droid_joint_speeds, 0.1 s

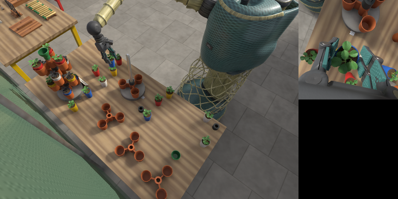R joints 106 49 65 85 122 78 -91, 803 -294 208, -17 30 -94, 86 50 0, 53. Torso joints 578. Base. Camera 958 610 1129, -23 -45 -86, -89 46 0

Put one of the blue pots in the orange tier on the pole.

[-0.06, -0.30, 0.07, 0.07, -0.02, 0.07, -0.30, 0.54, 0.000, 0.000, 0.000, 0.00]
